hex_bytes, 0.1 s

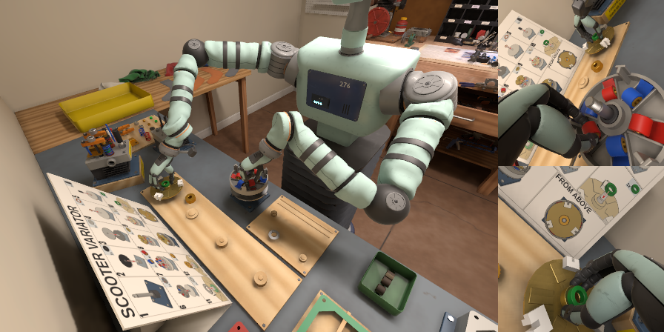R -308 544 538, -1 100 -1, -76 -2 -66, 23, tips 12 20 104, 20 55 105, 5 56 105. L -10 481 481, 0 100 0, 96 0 28, 5, tips 14 -27 104, 14 -51 105, 6 -38 53. Base. Camera 580, -2 66 75, 100 4 0

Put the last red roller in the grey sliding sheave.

800800800800800800E8E800800800800800800800800800806806822800800800F1F80284180D7FE7BF80D800800800800800800
